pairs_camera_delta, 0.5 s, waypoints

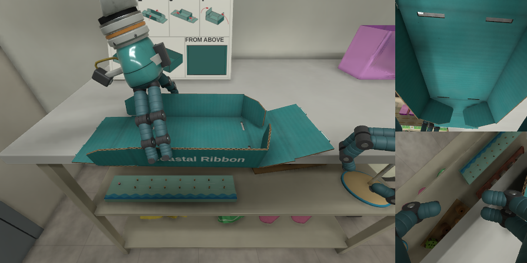R 268 76 279, -42 49 76, -73 -69 4, 46, tips 0 -32 129, 12 31 130, -12 31 131. L -51 -20 326, 30 75 59, 1 -62 78, 126, tips 0 102 126, 12 -101 129, -12 -102 129. Base. Head 0 40. Camera 1038, 0 -77 -64

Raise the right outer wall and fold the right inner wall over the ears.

R: position x=-1 y=+20 z=+21 rotation rx=-0.3 ry=+0.1 rz=+0.0 grip=+1 index index_x=+0 index_y=+0 index_z=+0 middle middle_x=+0 middle_y=+0 middle_z=+0 | L: position x=+0 y=+2 z=+1 rotation rx=-0.2 ry=+0.0 rz=+0.0 thumb thumb_x=+0 thumb_y=+0 thumb_z=+0 index index_x=+0 index_y=-2 index_z=-2 middle middle_x=+0 middle_y=+0 middle_z=+0
